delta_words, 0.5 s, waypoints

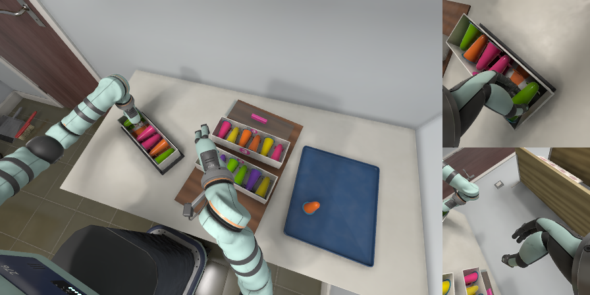R -58 452 223, -5 76 64, -25 -63 73, 38, tips 13 14 104, 18 64 105, 3 65 105. L -406 705 471, -41 81 43, -54 -59 60, 24, tips 13 -21 104, 17 -57 105, 3 -57 105. Base. Camera 760, -4 91 42, 100 5 0

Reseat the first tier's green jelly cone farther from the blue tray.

R right 0 open 1t500499500i500499500m500500500 L right 6 up 51 near 2 tipnear 1 ccw 2 tipright 1 close 14t500489497i500506499m500505498 B500500500
